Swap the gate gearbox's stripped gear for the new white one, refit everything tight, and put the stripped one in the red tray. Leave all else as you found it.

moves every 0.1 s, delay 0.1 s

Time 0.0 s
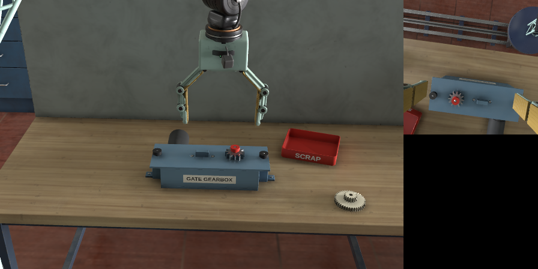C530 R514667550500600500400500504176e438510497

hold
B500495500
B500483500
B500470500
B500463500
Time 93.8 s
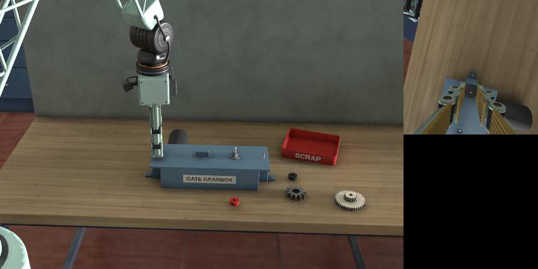C530 R469698570500600500478500597025e434512521

R500500501500458500500
R500500501500458500500
R500500501500459500500
R500500502500459500500
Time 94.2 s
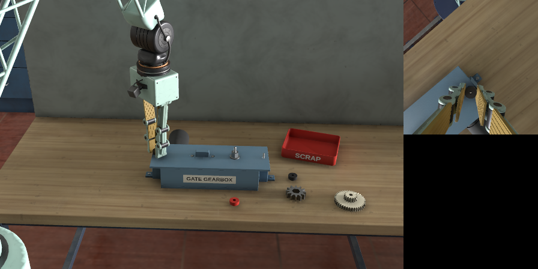C530 R469698570500600500425500567025e434512521

R500500502500459500500
R500500502500458499500
R500500502500458499500
R500500502500458500500
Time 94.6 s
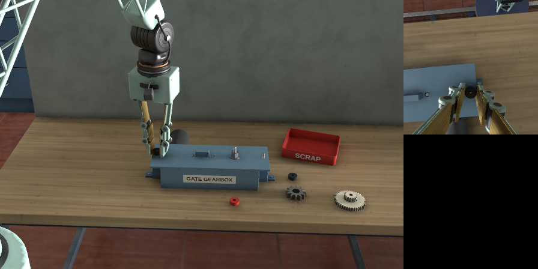C530 R469698570500600500401500512025e434512522

R500500502500459500500
R500500502501459500500
R500500502501458500500
R499500502501458500500
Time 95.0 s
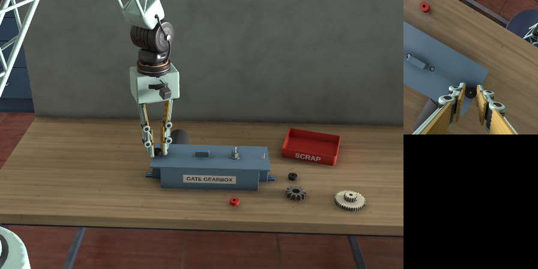C530 R469698570500600499412500453025e434512522

R499500502501459500500
R499500501501459500500
R499500501501458500500
R499500501500458500500
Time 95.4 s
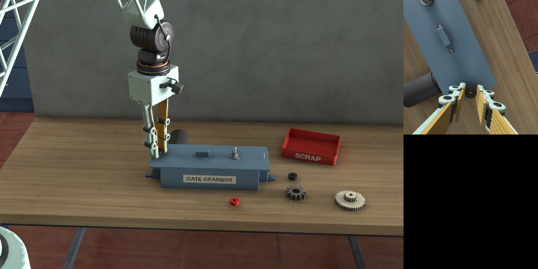C530 R469698570500600500455500411025e434512522

R499500501500459500500
R499500501500459501500
R499500501500458501500
R499500501500458500500
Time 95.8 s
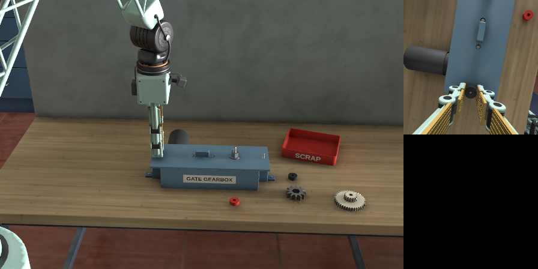C530 R469698571500600500514500401025e434512522

R499500501500459500500
R499500501500463500500
R499500501500470501510
R499500501500481500508
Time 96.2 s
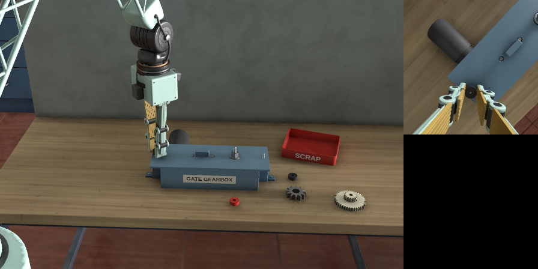C530 R469698571500600500566500425026e434512522

R499500501500492500500
hold
hold
hold
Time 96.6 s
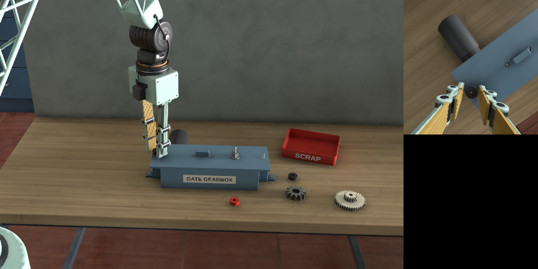C530 R469698571500600500568500427034e433512522

R500500499500501500500
R500500500500510500500
R500500500500520500500
R500500500500530500500
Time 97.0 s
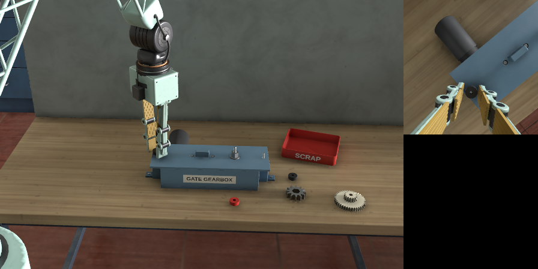C530 R469698571500600500557500418034e433512522

R500500500500538500500
R500500500500541500500
R500500500500542500500
R500500500500542500500
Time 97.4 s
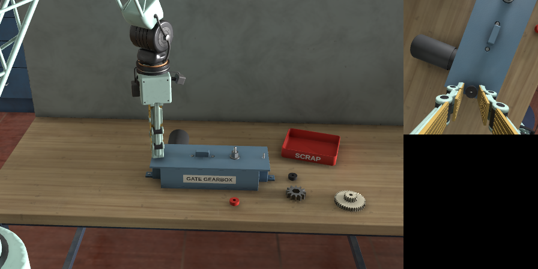C530 R469698571500600500503500400034e433512522

R500500500500541500500
R500500500500541500500
R500500500500542500500
R500500500500542500500
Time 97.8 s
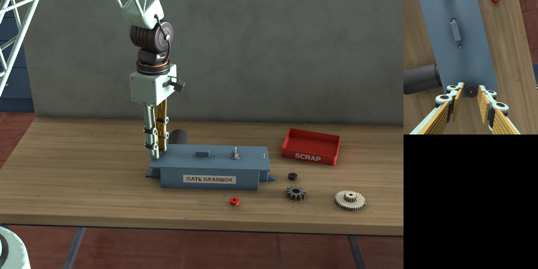C530 R469698571500600500445500416034e434512522

R500500500500541500500
R500500500500541500500
R500500500500541500500
R500500500500542500500
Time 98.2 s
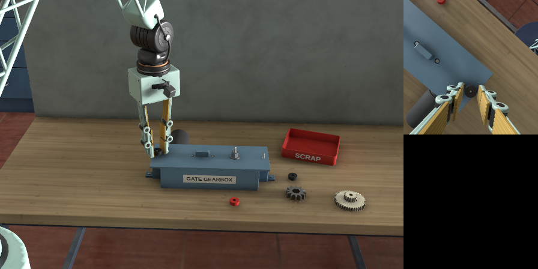C530 R469698571500600500407500463034e434512522

R500500500500542500500
R500500500500541500500
R500500500500541500500
R500500500500542500500
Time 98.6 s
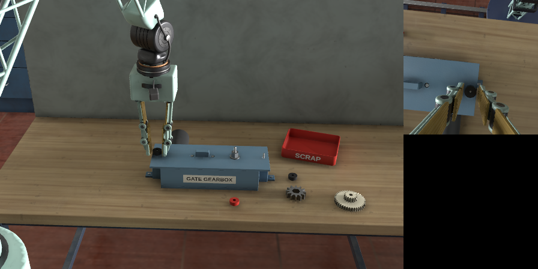C530 R469698571500600500405500531034e434512522

R500500500500542500500
R500500500500541500500
R500500500500541500500
R500500500500541500500
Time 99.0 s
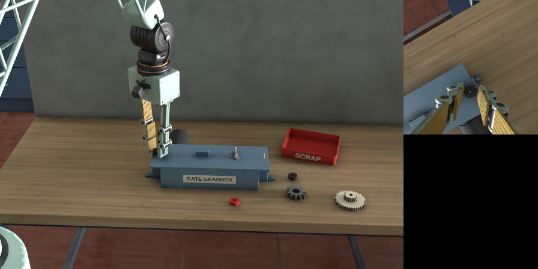C530 R469698571500600500434500575034e434512522

R500500500500542500500
R500500500500542500500
R500500500500541500500
R500500500500541500500
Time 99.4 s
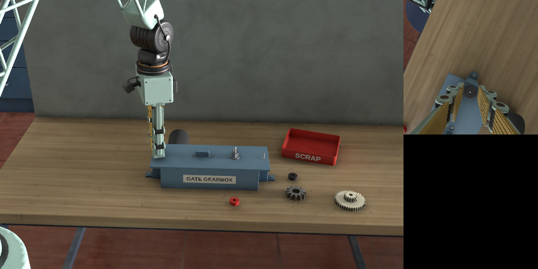C530 R469698571500600500496500600034e434512522

R500500500500541500500
R500500500500542500500
R500500500500542500500
R500500500500541500500
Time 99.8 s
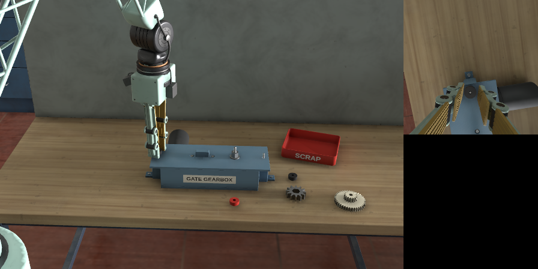C530 R469698571500600500555500584034e434512522

R500500500500541500500
R500500500500541500500
R500500500500541500500
R500500500500541500500
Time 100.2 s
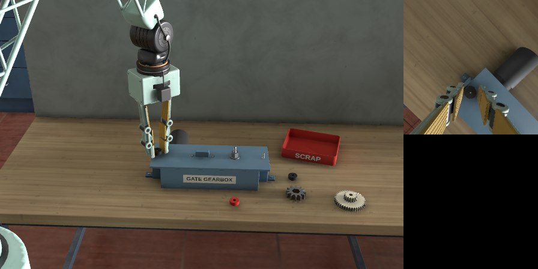C530 R469698571500600500589500545034e434512522

R500500500500542500500
R500500500500542500500
R500500500500539500500
R500501500500532500500
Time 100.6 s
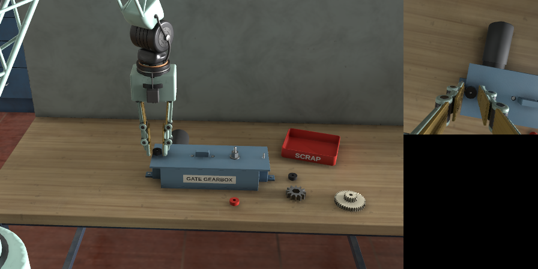C530 R469698571500600500599500486034e434512522

R500500500500523500500
R500500500500511500500
hold
hold
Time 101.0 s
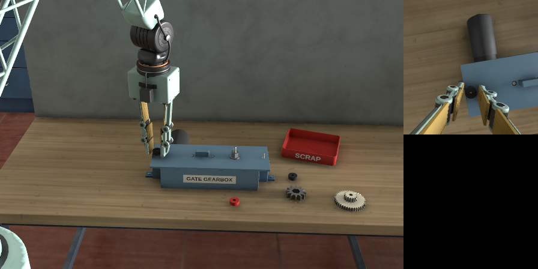C530 R469698571500600500594500466034e434512522

R500500500500500500484
R500500500
hold
hold
hold
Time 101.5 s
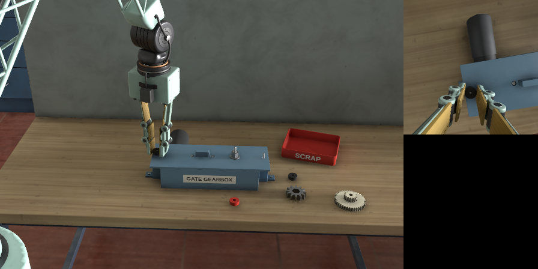C530 R469698571500600500594500466026e434512522

hold
R499500500500496500500
R499500500500487500500
R499500500500477500500
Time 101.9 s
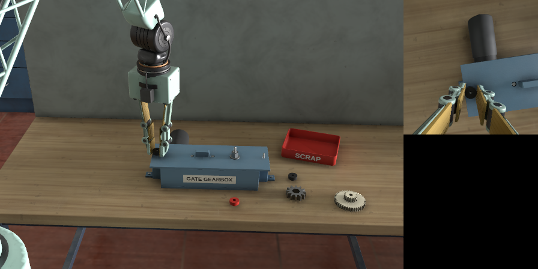C530 R469698571500600500596500473025e434512522

R500500500500467500500
R500500500500460500500
R500500500500458500500
R500500500500458500500
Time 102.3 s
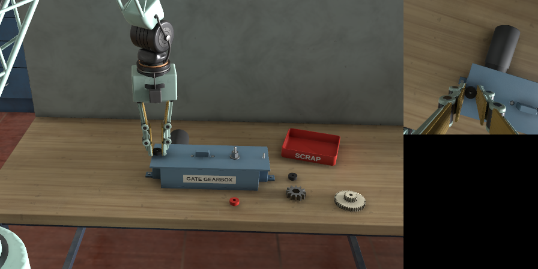C530 R469698571500600500596500527025e434512522

R500500500500459500500
R500500500500459500500
R500500500500458500500
R500500500500458500500
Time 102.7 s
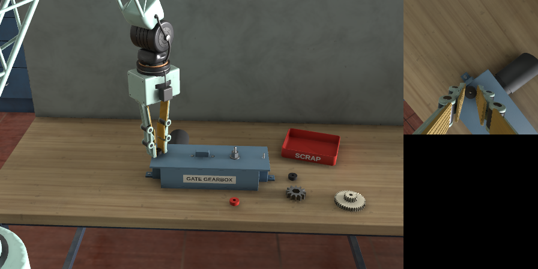C530 R469698571500600500564500577025e434512522

R500500500501459500500
R501500501501459500500
R501500501500458500500
R501500501500458499500
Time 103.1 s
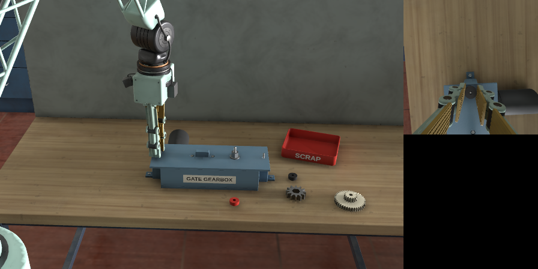C530 R469698571499600500508500600025e434512522

R501500501501458499500
R501500501500459500500
R501500501500459500500
R501500501501458500500
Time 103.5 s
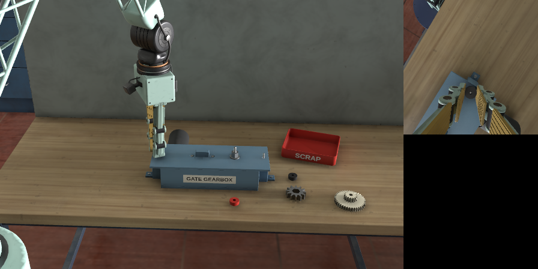C530 R469698570499600499449500586025e434512522

R500500501501458499500
R500500502501459500500
R500500502500459500500
R501500502500458500500
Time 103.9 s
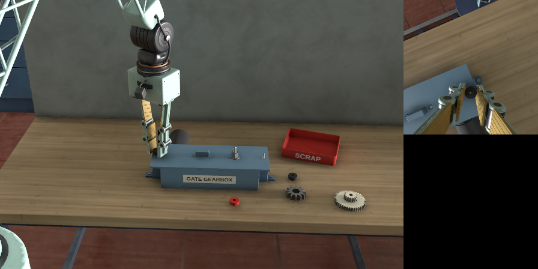C530 R469698570500600499409500542025e434512522

R500500502501458500500
R500500502501459500500
R500500502501459500500
R500500502501458500500
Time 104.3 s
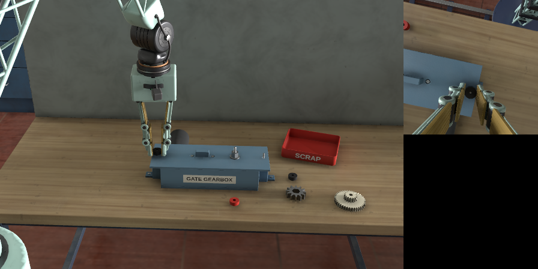C530 R469698570500600500403500475025e434512522

R500500502501458500500
R500500502500458500500
R499500502500458500500
R499500502501458500500
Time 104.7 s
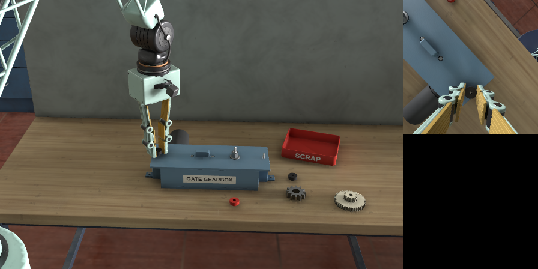C530 R469698570500600499430500428025e433512522

R499500502501459501500
R499500501500459501500
R499500501500458500500
R499500501500458500500
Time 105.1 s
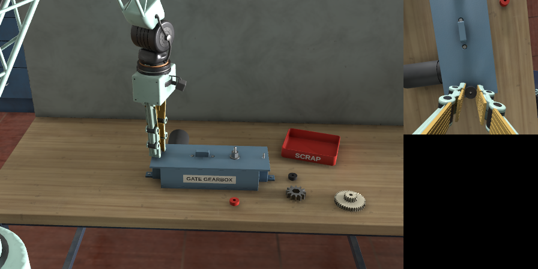C530 R469698570500600500484500401025e434512522

R499500501500459500500
R499500501500459500500
R499500501500458500500
R499500501500462500500
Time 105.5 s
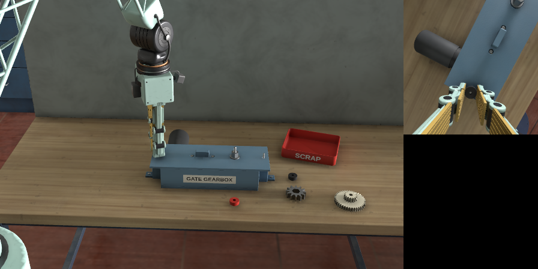C530 R469698571500600500543500410025e433512522

R499500501500470500510
R499500501500481500508
hold
hold
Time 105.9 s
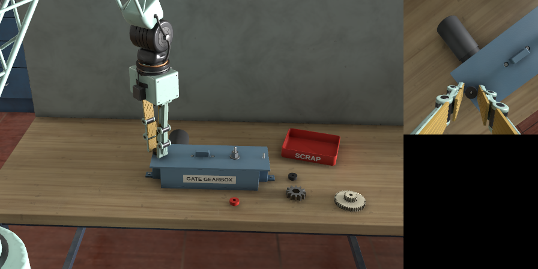C530 R469698571500600500568500427034e433512522

R500500499500500500500
hold
hold
hold
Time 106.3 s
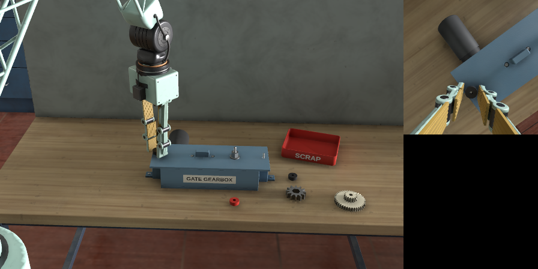C530 R469698571501600500569500427034e433512522

R500500500500510501500
R500500500500521500500
R500500500500531500500
R500500500500538500500
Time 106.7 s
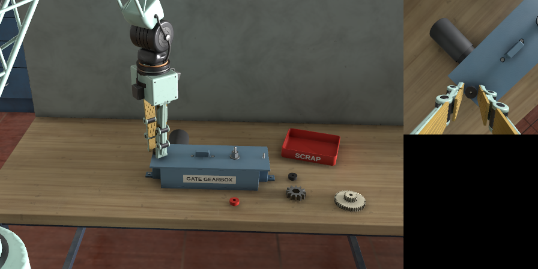C530 R469698571500600500547500412034e433512522

R501500500500541500500
R500500500500542500500
R499500500500542500500
R500500500500541500500
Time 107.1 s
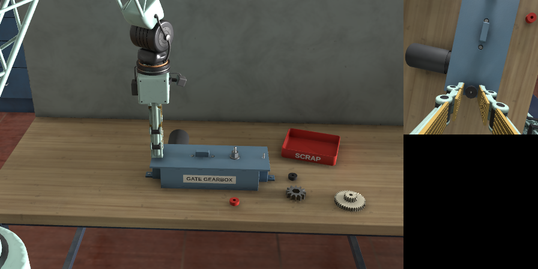C530 R469698571500600500488500401034e433512522

R500500500500541500500
R500500500500542500500
R500500500500542500500
R500500500500541500500
